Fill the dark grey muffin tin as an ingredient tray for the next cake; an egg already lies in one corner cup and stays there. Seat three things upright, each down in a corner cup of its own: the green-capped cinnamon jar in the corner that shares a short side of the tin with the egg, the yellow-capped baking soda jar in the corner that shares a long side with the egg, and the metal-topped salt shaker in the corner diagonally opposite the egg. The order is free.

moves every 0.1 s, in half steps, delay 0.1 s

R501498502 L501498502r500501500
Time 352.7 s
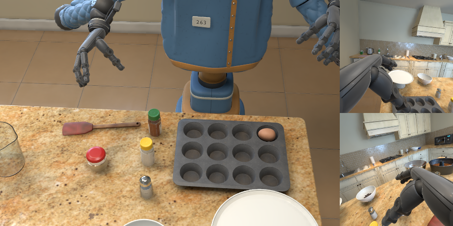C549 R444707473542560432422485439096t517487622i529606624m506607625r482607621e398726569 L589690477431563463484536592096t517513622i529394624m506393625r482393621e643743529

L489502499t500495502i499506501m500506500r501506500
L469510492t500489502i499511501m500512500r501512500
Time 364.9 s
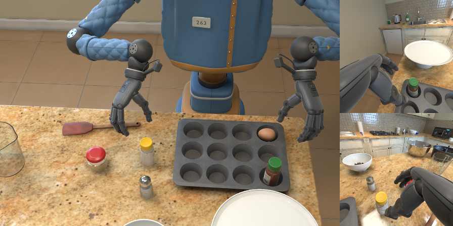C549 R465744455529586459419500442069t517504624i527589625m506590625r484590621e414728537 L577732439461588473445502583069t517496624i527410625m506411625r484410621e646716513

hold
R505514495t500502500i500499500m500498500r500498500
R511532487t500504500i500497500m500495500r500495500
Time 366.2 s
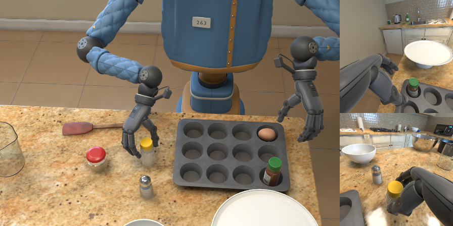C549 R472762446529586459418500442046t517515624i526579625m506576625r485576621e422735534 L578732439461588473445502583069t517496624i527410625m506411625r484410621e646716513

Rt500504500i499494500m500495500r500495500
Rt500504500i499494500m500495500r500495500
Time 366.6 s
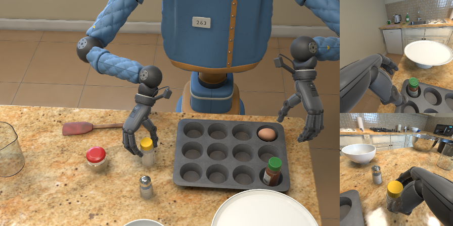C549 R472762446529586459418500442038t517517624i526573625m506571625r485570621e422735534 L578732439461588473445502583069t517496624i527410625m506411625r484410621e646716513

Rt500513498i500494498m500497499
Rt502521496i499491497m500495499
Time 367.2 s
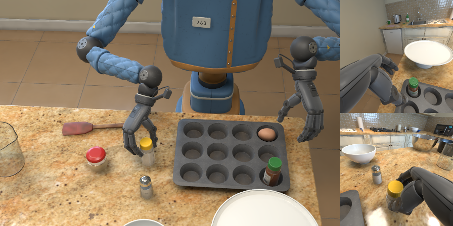C549 R472762446529586459418500442035t517520624i526572625m506571625r486565621e422735534 L578732439461588473445502583069t517496624i527410625m506411625r484410621e646716513

R511450510500498500500
R529442523500496500500e498464478
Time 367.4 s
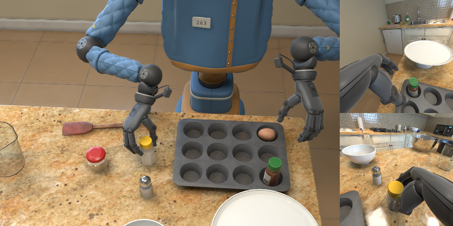C549 R472760446529587459418500442035t516520624i526571625m506570625r486564621e421734533 L577732439462588473445502583069t517496624i527410625m506411625r484410621e646716513

R550446534500494500500e500450469
R568462546500492500500e505450464
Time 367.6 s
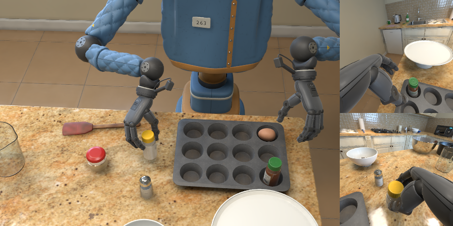C549 R475754448530587460419500441035t516520624i526571625m506570625r486564621e421730531 L577732439462588473445502583069t517496624i527410625m506411625r484410621e646716513

R579480556502490501500e515454461
R582490559502488501500e522454459
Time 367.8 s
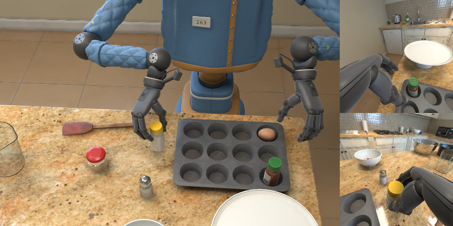C549 R482750453531587460421500439035t516520624i526571625m506570625r486564621e421725527 L577732439462588473445502583069t517496624i527410625m506411625r484410621e646716513

R584494559502488501500e530452457
R581500557502488501500t504520496e538454457
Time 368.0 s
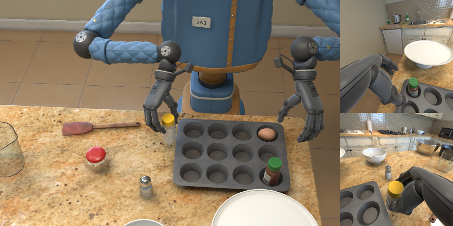C549 R491749460532587462424500435035t516520624i526571625m506570625r486564621e424720523 L578732439461588473445502583069t517496624i527410625m506411625r484410621e646716513

R572500551502490499500e541458460
R552506540e539470469
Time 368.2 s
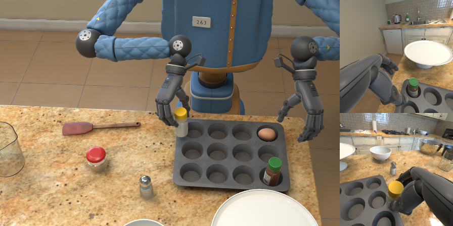C549 R501749466533588464427500432035t516520624i526571625m506570625r486564621e428715518 L578732439461588473445502583069t517496624i527410625m506411625r484410621e646716513

R531506525e528482480
R514502513e510490491
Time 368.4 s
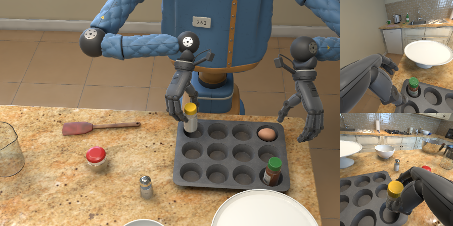C549 R507750470533588465428500431035t517519624i526571625m506570625r486564621e432711514 L578732439461588473445501583069t517496624i527410625m506411625r484410621e646716513

R503498505500498500500e501496498
Re498500501
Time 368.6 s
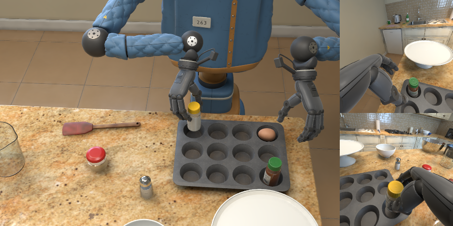C549 R509751472534588465428500431035t517519624i526571625m506570625r486564621e434710513 L578732439461588473445502583069t517496624i527410625m506411625r484410621e646716513

hold
R499506502
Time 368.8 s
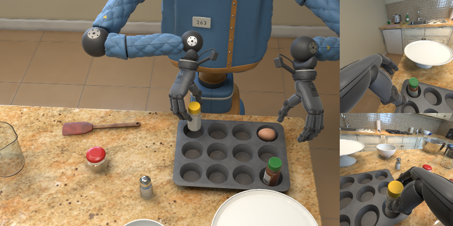C549 R509750472534588466428500430035t517519624i526571625m506570625r486564621e434710513 L578732439461588473445502583069t517496624i527410625m506411625r484410621e646716513

R499526502502500501500e499494498
R499538502e505486495
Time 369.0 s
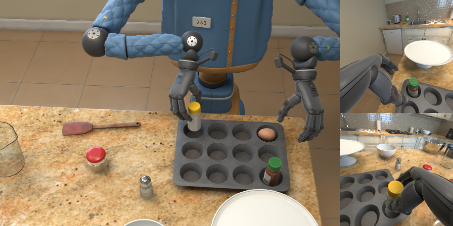C549 R509751472534588466429500430035t517519624i526571625m506570625r486564621e434710513 L578732439461588473445502583069t517496624i527410625m506411625r484410621e646716513

R498534501502500501500e505484495
R499526502e505490497
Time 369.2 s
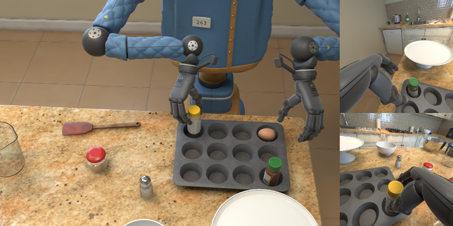C549 R509756472533588467428500430035t517519624i526571625m506570625r486564621e434709512 L578732439461588473445502583069t517496624i527410625m506411625r484410621e646716513

R499520502e504500499
R499512502e502504499
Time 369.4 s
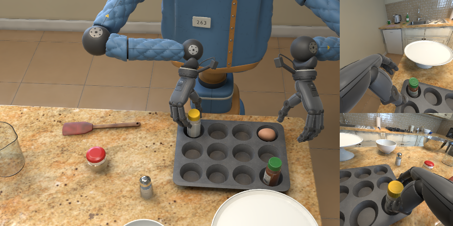C549 R509759471533589467428501430035t517519624i526571625m506570625r486564621e435708512 L578732439461588473445502583069t517496624i527410625m506411625r484410621e646716513

R499504502
hold
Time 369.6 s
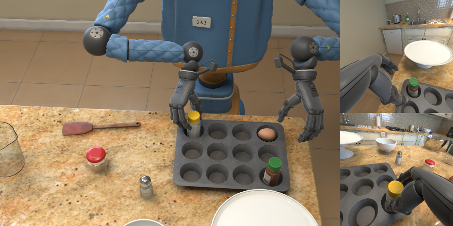C549 R509761472533589467428501430035t517519624i526571625m506570625r486564621e435708512 L578732439461588473445502583069t517496624i527410625m506411625r484410621e646716513

hold
hold
hold
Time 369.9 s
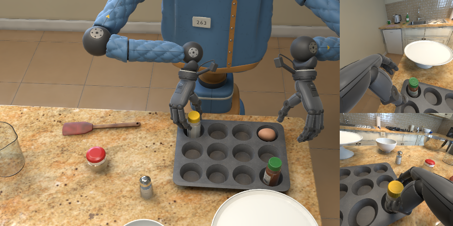C549 R509761472533589467429501430035t517519624i526571625m506570625r486564621e435708512 L578732439461588473445502583069t517496624i527410625m506411625r484410621e646716513

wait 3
R499500502t501511498i499493499m500496499
Rt500501500i500499500m500499500
Rt500499500i500501500m500501500r500501500
Rt500499500i500502500m500502500r500502500
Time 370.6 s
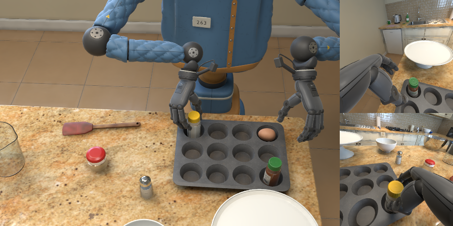C549 R509761472533589467429501430036t517518624i526572625m506570625r486564621e435708512 L578732439461588473445502583069t517496624i527410625m506411625r484410621e646716513

Rt500499500i500502500m500503500r500503500
Rt500498500i500503500m500503500r500504500
Rt500493500i501507500m500509500r499511500
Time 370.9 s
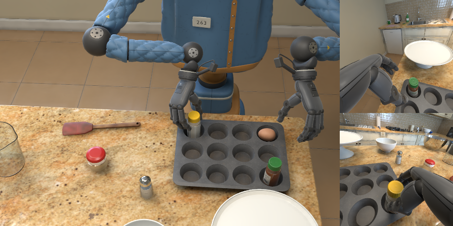C549 R508762472533589468429501430039t517517624i526574625m506572625r486566621e435708512 L578732439461588473445502583069t517496624i527410625m506411625r484410621e646716513

Rt500489500i501512500m500513500r498518500
Rm500512500r499516500
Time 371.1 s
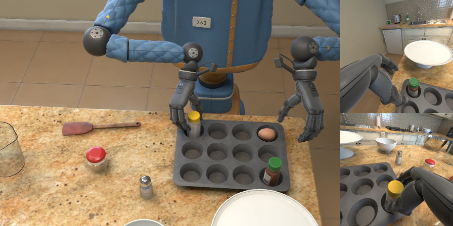C549 R508762472533589468429501430044t517515624i526576625m506575625r485570621e435708512 L578732439461588473445502583069t517496624i527410625m506411625r484410621e646716513

Rt500495500r499511500
hold
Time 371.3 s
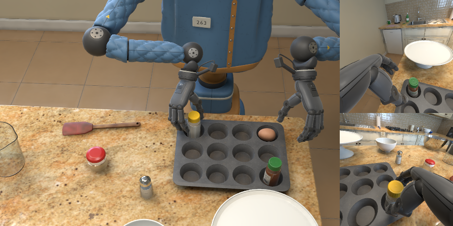C549 R508762472533589468429501430060t517508624i527584625m506584625r484582621e435708512 L578732439461588473445502583069t517496624i527410625m506411625r484410621e646716513

Ri500501500
R499486502
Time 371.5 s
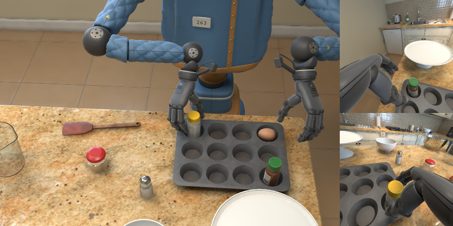C549 R508762472533589467429501430064t517506624i527586625m506587625r484586621e435708512 L578732439461588473445502583069t517496624i527410625m506411625r484410621e646716513

R497466503
R493444504
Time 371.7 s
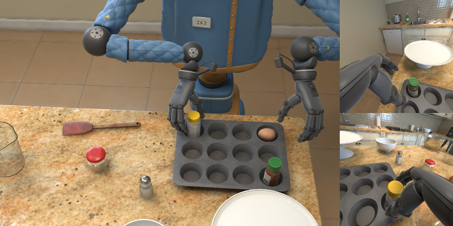C549 R508761472533589468429501430064t517506624i527586625m506587625r484587621e435708512 L578732439461588473445502583069t517496624i527410625m506411625r484410621e646716513

R488430501
R476432488500502500500
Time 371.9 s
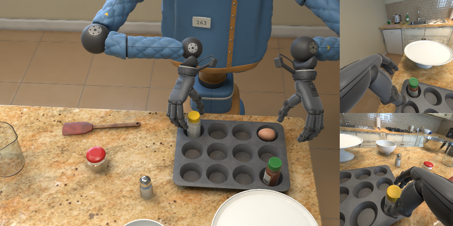C549 R508755472533589467428501430064t517506624i527586625m506587625r484587621e434705512 L578732439461588473445502583069t517496624i527410625m506411625r484410621e646716513

R457448464498504499500
R441470443498504499500
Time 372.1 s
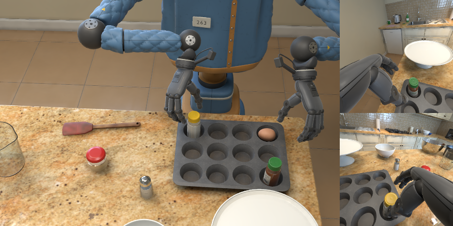C549 R506747470532589467428501431064t517506624i527586625m506587625r484587621e432700513 L578732439461588473445502583069t517496624i527410625m506411625r484410621e646716513

R433488433497506497500
R429500428495508497500
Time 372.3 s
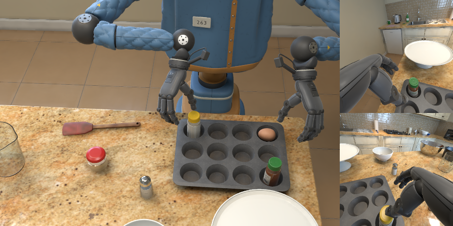C549 R499744464532588466427500432064t517506624i527586625m506587625r484587621e427698515 L578732439461588473445502583069t517496624i527410625m506411625r484410621e646716513

R429502426493510498500
R431504427495510495500
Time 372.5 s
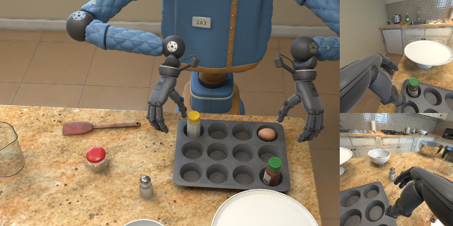C549 R492744455533587464425500434064t517506624i527586625m506587625r484587621e423698518 L578732439461588473445502583069t517496624i527410625m506411625r484410621e646716513

R431504427495510495500
R431502425493510498500
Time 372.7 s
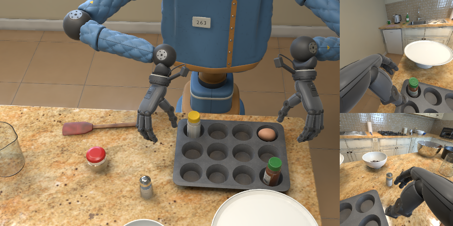C549 R484745447533586461423501437064t517506624i527586625m506587625r484587621e420698520 L578732439461588473445502583069t517496624i527410625m506411625r484410621e646716513

R431500427493508498500
R439502435495506497500
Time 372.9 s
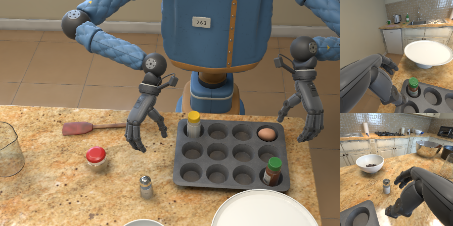C549 R476745438532585458420500440064t517506624i527586625m506587625r484587621e419699521 L578732439461588473445502583069t517496624i527410625m506411625r484410621e646716513

R451502449
R469500467
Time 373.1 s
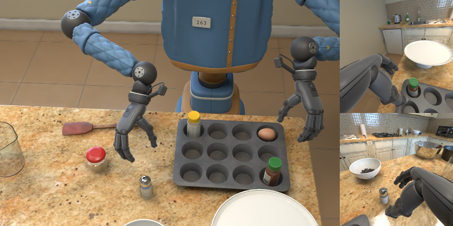C549 R469746430532584456419500442064t517506624i527586625m506587625r484587621e418700522 L577732439461588473445502583069t517496624i527410625m506411625r484410621e646716513

R486498487
hold
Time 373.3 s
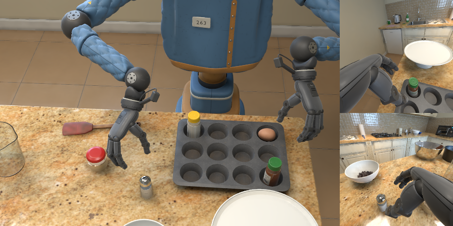C549 R465746426532584456419500442064t517506624i527586625m506587625r484587621e419700522 L577732439461588473445502583069t517496624i527410625m506411625r484410621e646716513

R501496502
hold
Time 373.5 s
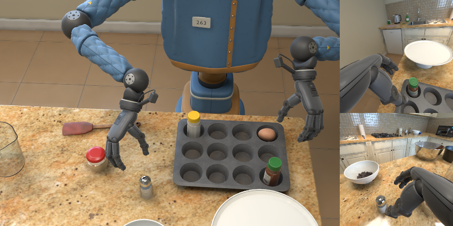C549 R464746425532584455419500442064t517506624i527586625m506587625r484587621e419700522 L577732439461588473445502583069t517496624i527410625m506411625r484410621e646716513

R504504499t500504500i500496500m500495500r500496500
R510518491
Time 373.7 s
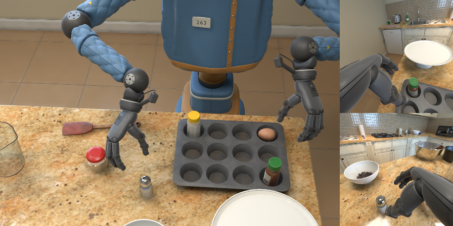C549 R464746425532584455419500442064t517506624i527586625m506587625r484587621e419700522 L577732439461588473445502583069t517496624i527410625m506411625r484410621e646716513

R518534483i500496500m500495500r500495500
R524550473t499503500i500495500m500495500r500495500
